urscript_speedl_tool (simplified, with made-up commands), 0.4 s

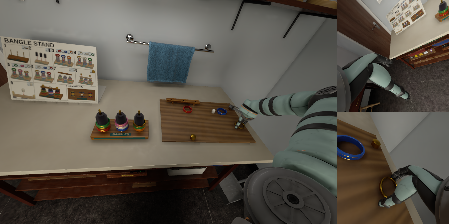R 492 502 522, 1 100 1, 81 -1 59, 68, tips 13 -1 104, 18 78 105, 3 80 105. L -455 216 -145, 0 100 0, 59 0 -81, 81, tips 13 10 103, 18 -89 104, 3 -90 105. Base. Head -37 31. Camera 522, 9 66 75, 99 -14 0

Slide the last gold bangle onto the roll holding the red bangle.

right: speedl(in_tool([0.000, 0.000, 0.000, 0.00, 0.00, 0.00]), a=5)
right: rq_move(106)
right: set_thumb([0.000, 0.008, -0.001])
right: set_index([0.000, -0.013, 0.000])
right: set_middle([0.000, -0.006, -0.001])
left: speedl(in_tool([0.000, 0.000, 0.000, 0.00, 0.00, 0.00]), a=5)
left: rq_move(0)
left: set_thumb([0.000, 0.000, 0.000])
left: set_index([0.000, 0.000, 0.000])
left: set_middle([0.000, 0.000, 0.000])
set_base([0.000, 0.000, 0.000])
set_head([0.00, 0.00])
